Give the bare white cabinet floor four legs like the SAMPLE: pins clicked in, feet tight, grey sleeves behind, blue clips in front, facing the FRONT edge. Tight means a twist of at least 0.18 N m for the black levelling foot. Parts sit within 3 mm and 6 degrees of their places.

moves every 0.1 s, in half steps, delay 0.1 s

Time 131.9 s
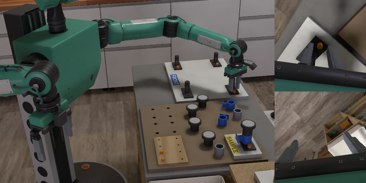C529 R434657456499600500546500589110e343613473 L610723652500600500417500445034e535658707

L470412467
L457420451
L444444437
L433468426
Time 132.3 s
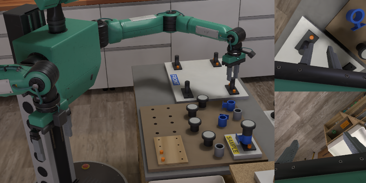C529 R434657456499600500546500589110e343613473 L604705645500600500417500445034e535651708

L427488421
L428496419e512494475
L427500418
L428498419
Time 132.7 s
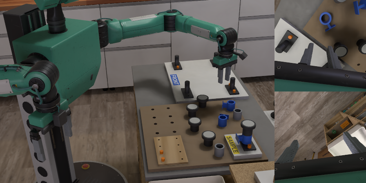C529 R434657456499600500546500589110e343614473 L589701627500600501417501445034e537650705

L428498419
L428498419
L427498421
L428498419
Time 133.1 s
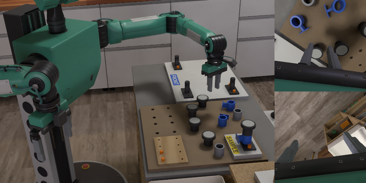C529 R434657456499600500546500589110e343614473 L574701609501600501417501444034e540650696

L428500419
L427500421e513500436
L429502422e511496431
L430502420
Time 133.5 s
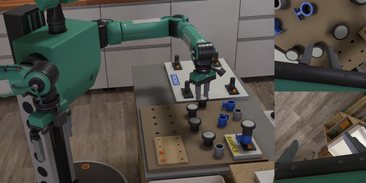C529 R434657456499600500546500589110e343613473 L559701591501600501417501444034e543650683

L429504422499500502500
L429506422
L429510422
L429512422
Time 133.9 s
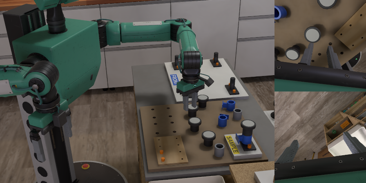C529 R434657456500600500546500589110e343613473 L543702573500600501417500445034e544651666

L429516422
L431518423
L430524424
L433530426
